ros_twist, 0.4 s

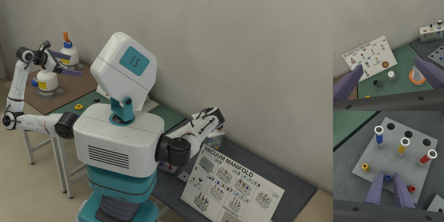R 376 -56 35, 51 8 -86, 15 -99 0, 23. L 410 414 506, 74 -43 -51, -59 -78 -20, 128. Base. Camera -985 -523 1416, 77 25 -59, 32 -95 2

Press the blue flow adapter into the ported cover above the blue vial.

right_twist: {linear: {x: 0.000, y: 0.000, z: 0.012}, angular: {x: 0.00, y: 0.00, z: 0.00}}
right_gripper: {position: 0.000}
left_twist: {linear: {x: 0.000, y: 0.000, z: 0.000}, angular: {x: 0.00, y: 0.00, z: 0.00}}
left_gripper: {position: 0.128}
cmd_vel: {linear: {x: 0.000, y: 0.000}, angular: {z: 0.000}}
